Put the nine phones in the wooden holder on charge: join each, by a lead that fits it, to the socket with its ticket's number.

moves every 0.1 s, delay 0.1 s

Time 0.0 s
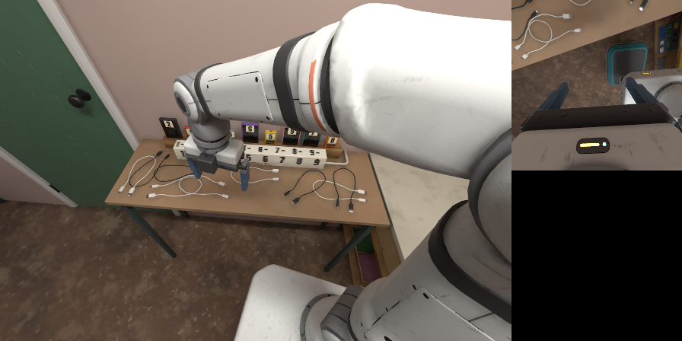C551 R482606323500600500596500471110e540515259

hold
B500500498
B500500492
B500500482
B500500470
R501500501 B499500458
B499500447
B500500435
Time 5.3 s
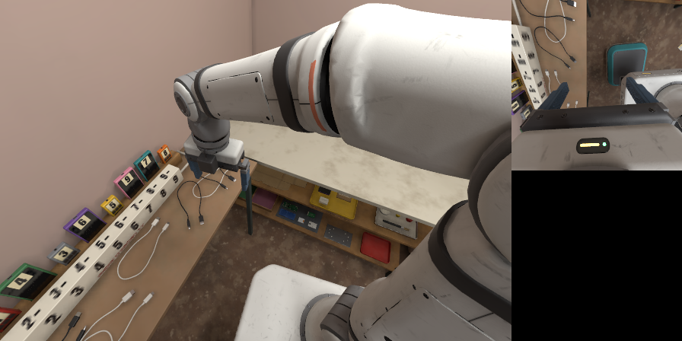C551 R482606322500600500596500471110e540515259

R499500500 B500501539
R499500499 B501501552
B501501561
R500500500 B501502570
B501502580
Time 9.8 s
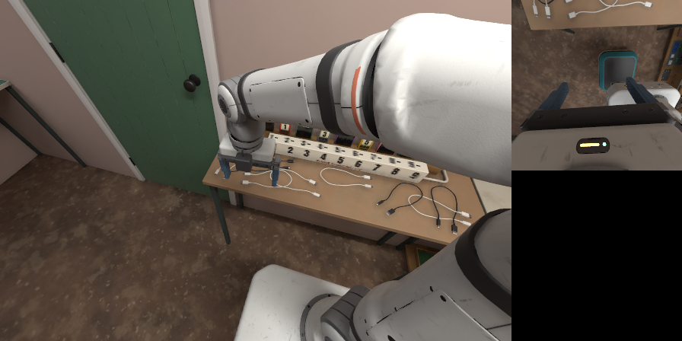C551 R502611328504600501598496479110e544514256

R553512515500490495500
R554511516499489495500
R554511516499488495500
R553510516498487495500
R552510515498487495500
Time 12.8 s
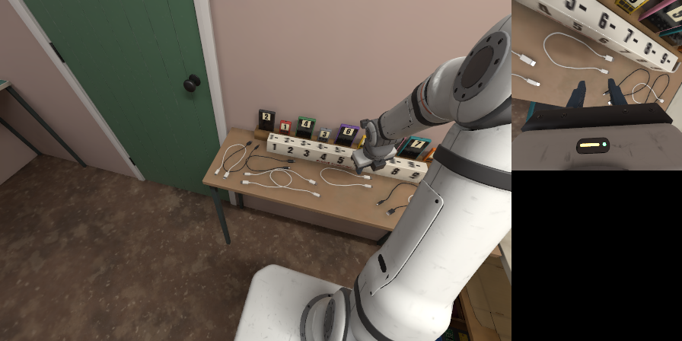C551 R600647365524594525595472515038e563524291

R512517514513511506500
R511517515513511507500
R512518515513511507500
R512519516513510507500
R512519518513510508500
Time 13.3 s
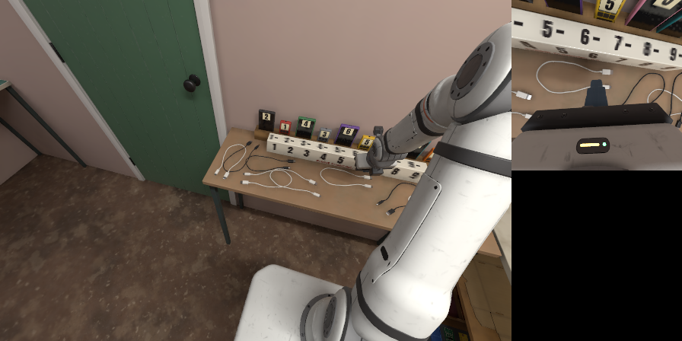C551 R605656372520588542598482490000e570529299

R511518519512508508500
R509517517510507507500
R506512513507505505500
R504507509505503503500
R502502504503501502500
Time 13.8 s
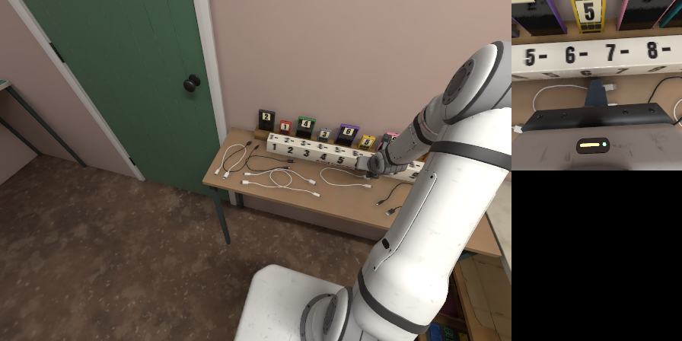C551 R610666381517582555597498474000e578537307

hold
R500500500
hold
R500501501
R501508502
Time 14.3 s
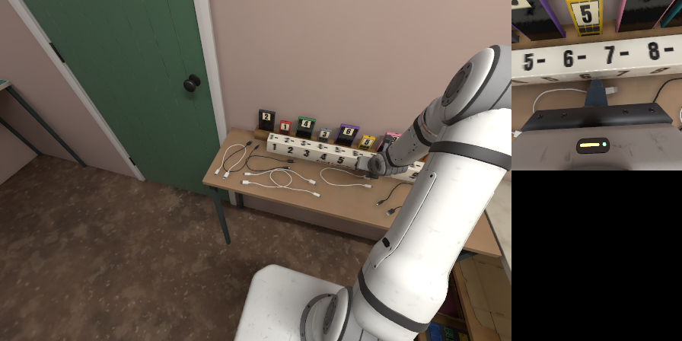C551 R611666382516581557596500473000e579538308

R501516502
R501518502
R501516501
R500511500
R500508499
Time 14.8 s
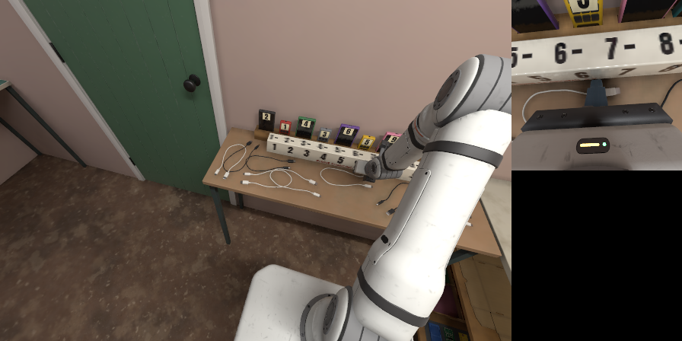C551 R611674383516581557596500473000e581543313

R499504497
R498501493
R496499484
R493499476
R491500471
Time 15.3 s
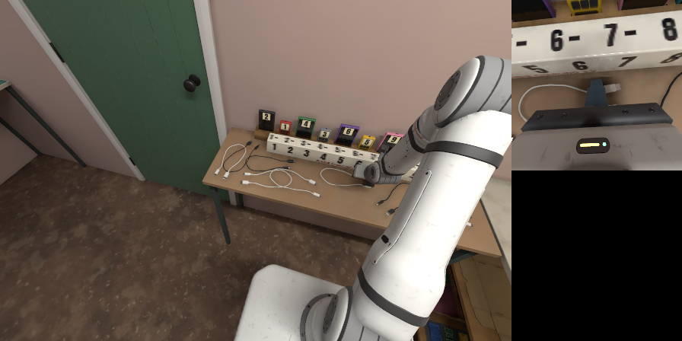C551 R610675378516581557596500473000e582543313

R491500470
R491500470
R492498472
R495492484
R499484499
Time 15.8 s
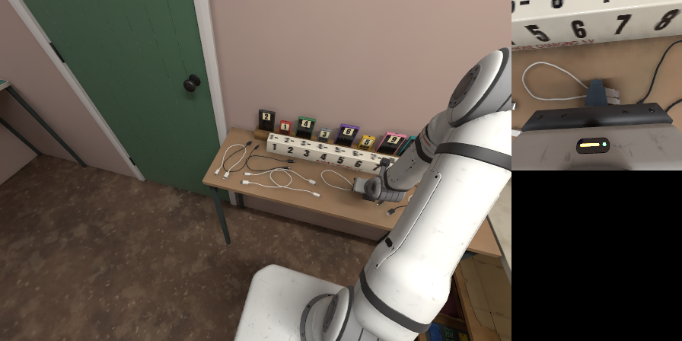C551 R606675364516581557596500473000e582539308

R502474509
R504468512500500500520
R504472511
R502481509
R501491506
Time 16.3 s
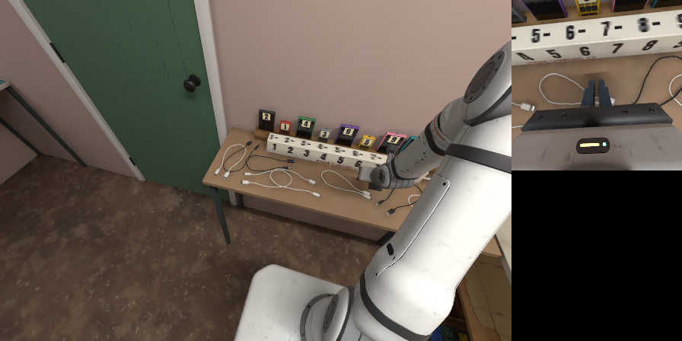C551 R607662368516580557596500473011e577531300

hold
hold
hold
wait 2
R500500498497497498508
R499500496493494495500
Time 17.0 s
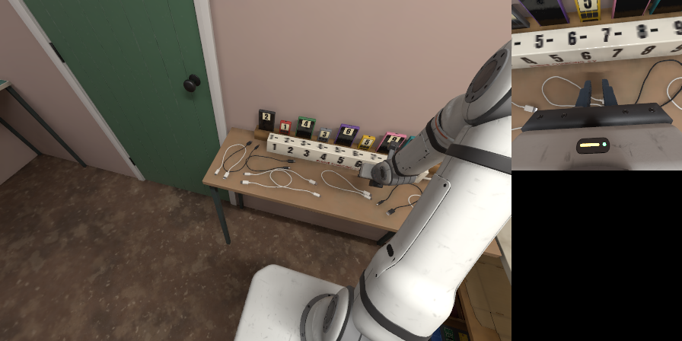C551 R607660369516580557596500473020e576531299

R498500495490492493500
R498500495489490492500
R499500496488489492500
R499500496488488491500
R499500496487488491500
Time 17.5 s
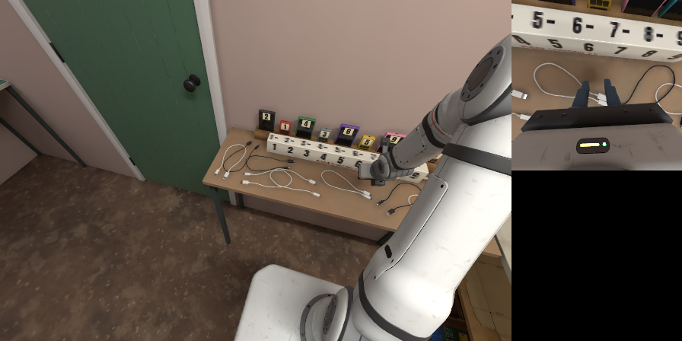C551 R606660367518587546598485489028e573530298

R499500496487488492500
R498500496487489493500
R498501496487489493500
R498501496487488493500
R499502496486488494500
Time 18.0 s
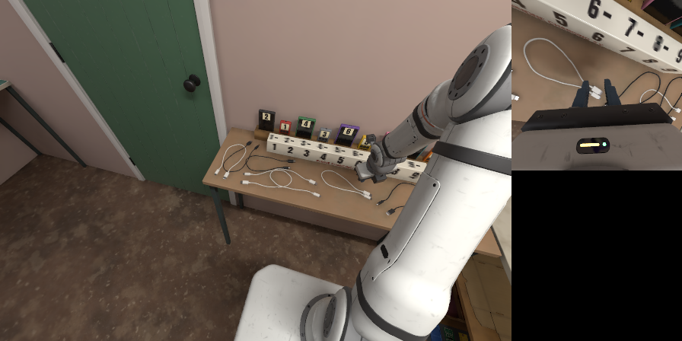C551 R606660365523593529595472515028e570530300

R499502497486489494500
R498502497486489494500
R498502497486488494500
R499502498486488495500
R500503497486489495500
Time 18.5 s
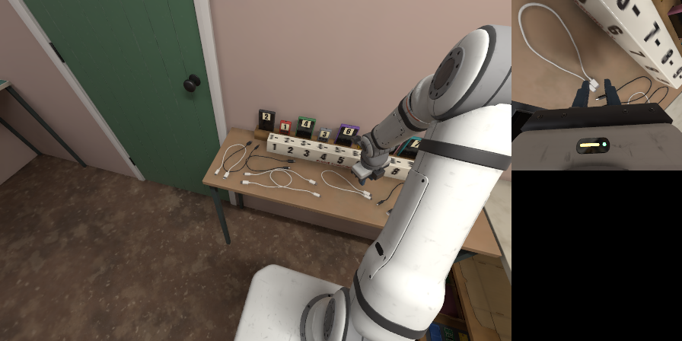C551 R605661364529595511585469542028e568532304

R499503498486489495500
R499503497485489495500
R500503498485489496500
R500504499485490496500
R499504499485490496500
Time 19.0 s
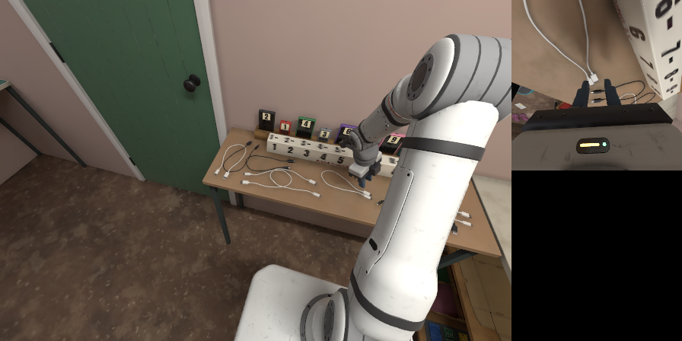C551 R605663363536593493572477565028e566536311

R499504499484490497500
R499504499484491497500
R500504499485492497500
R500504500488493497500
R500503500491495498500
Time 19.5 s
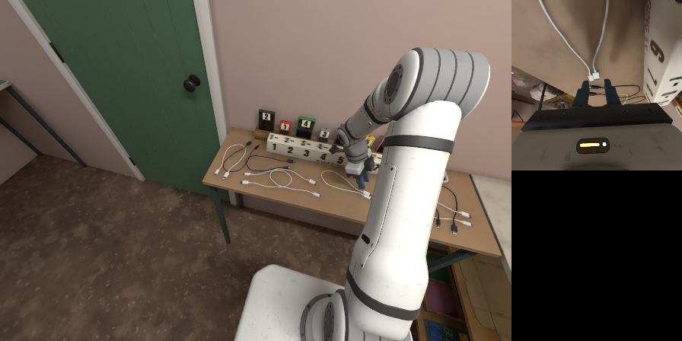C551 R604665362544586475559494581028e564543319

R500502500494497499500
hold
hold
hold
R514502495500499500495
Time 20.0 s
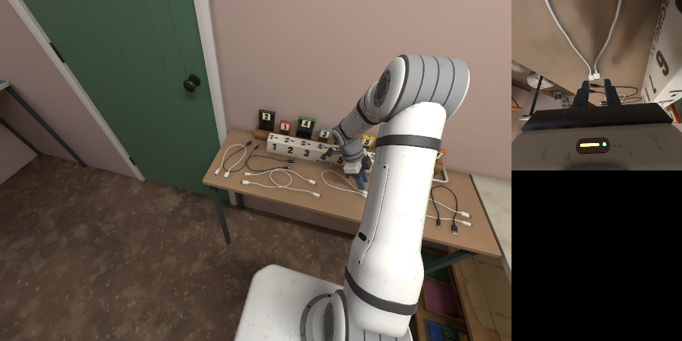C551 R604666363547583469554500584028e564546323

R528504490499499499500
R535513487
R532520488499500498500
R520519493
R507513496
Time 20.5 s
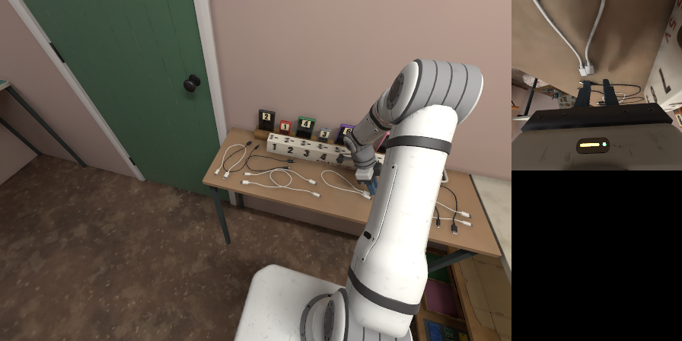C551 R617671358549581468554501584023e571549323

R495506491
R490503485
R494500492
R498499503
R496500509
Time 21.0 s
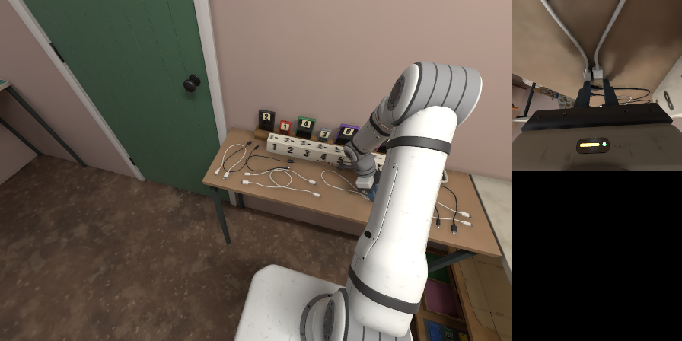C551 R616675354549581469553500584023e571550324

R490500510
R485498511
R483496511
R488497507
hold
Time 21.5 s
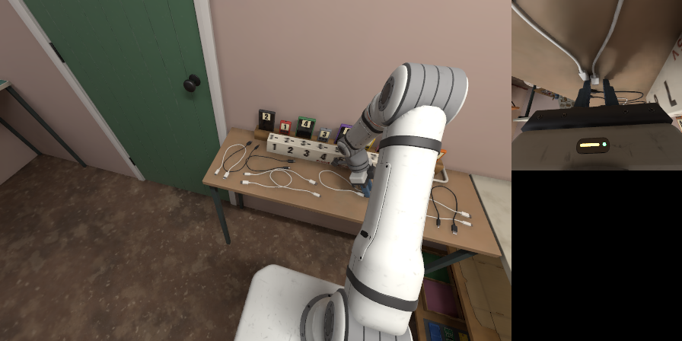C551 R611674359549581468554500584023e568551326

R500500500
R500500500500500500491
hold
hold
hold
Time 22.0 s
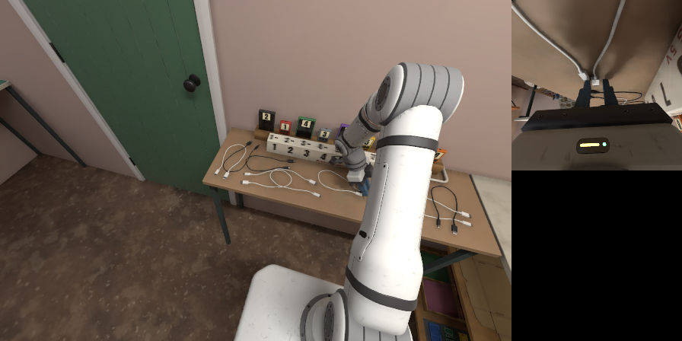C551 R610674360549581468554500584017e567551326

hold
R500503500
R500506500
R500506500
R500504500
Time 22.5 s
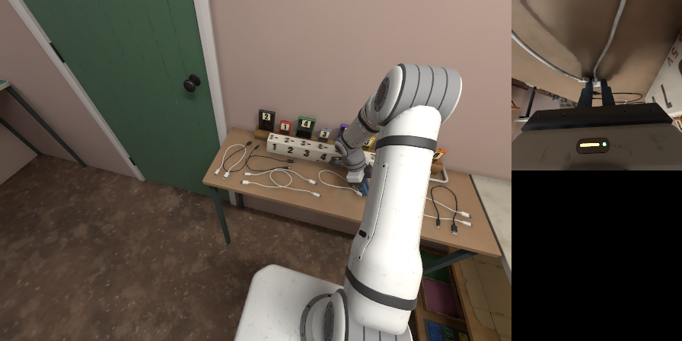C551 R610675360550581468554500584015e567551326

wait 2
R500501500
R500499500500500501493
R500498500500500501493
R500498500501500500493
hold
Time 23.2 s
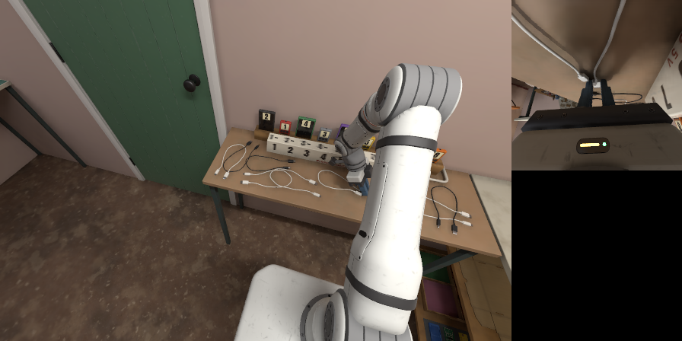C551 R610674360549581468554501584014e567551326

R500500500500500500500
hold
hold
hold
R500492499504502501500
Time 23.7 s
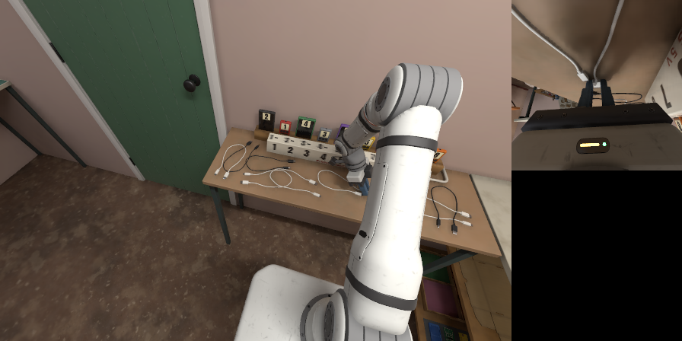C551 R610674360549581468554501584014e567551326

R500484500509504501500
R501478501515506502500
R502478502518508503500
R504480504519509504500
R505482505519509504500
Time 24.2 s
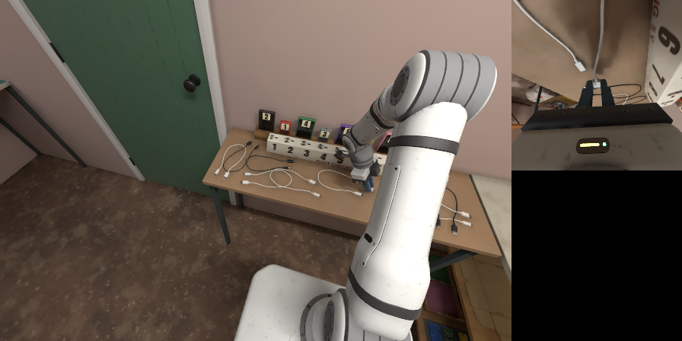C551 R610667360545587480560487579014e568542317

R506484506519510504500
R506484507519510504500
R506485507519510505500
R505486507518510505500
R506487507518510505500
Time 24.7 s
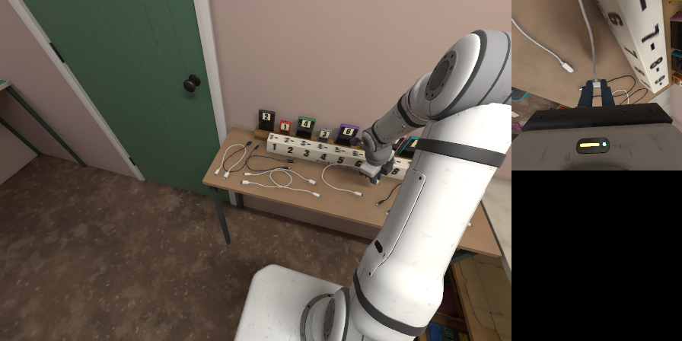C551 R613658363536593505574468559014e569533305

R506487509518510505500
R506487509518510505500
R507487509518511506500
R507488509518510506500
R508488510518510506500
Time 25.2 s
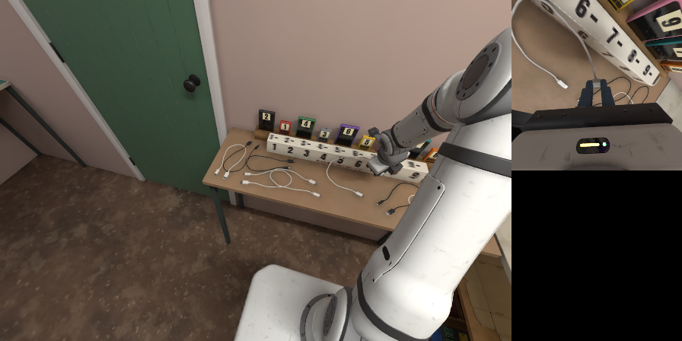C551 R616652367531591528586461532014e571528297

R508488512518510507500
R508489512518510507500
R508491513518509507500
R508492514518509508500
R508495517518509509500
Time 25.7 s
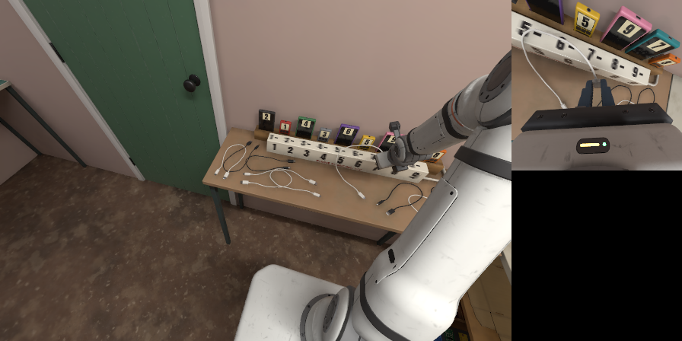C551 R620646373527581551594466504014e573527293

R508498519518509509500
R507502521517508510500
R507506521517508511500
R507509520515507510500
R506511519513505509500
